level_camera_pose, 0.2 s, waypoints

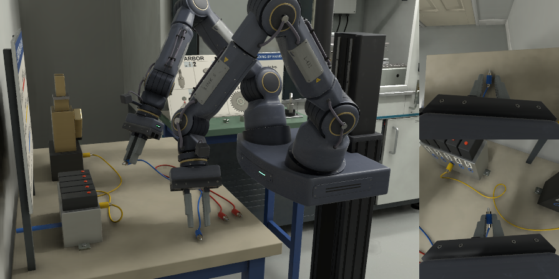R -212 406 1187, -33 86 -38, -76 0 65, 12. L -18 457 913, 10 87 -49, -98 0 -20, 25. Base. Camera 1344, 0 28 96, 100 -1 0
R447601547467586462424500565012 L495614478510587451402500480025 B500500500

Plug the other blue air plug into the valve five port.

R447601547467586462424499564000 L495620478510587451402500481025
